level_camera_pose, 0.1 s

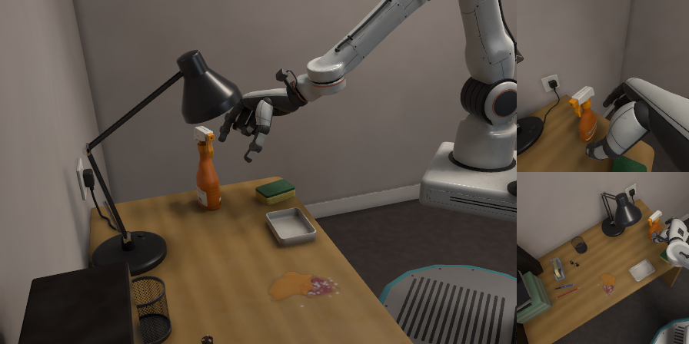R -80 464 1175, -53 81 -24, -58 -14 81, 68, tips 21 6 177, 21 127 178, 9 62 105, -14 57 94, -30 56 84. Camera 638, -2 42 91, 100 5 0
R480616544447581476442486581068t500500500i500500500m500500500r500500500l500500500

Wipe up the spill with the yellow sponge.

R488625540459586469438499579067r500500499l500500499
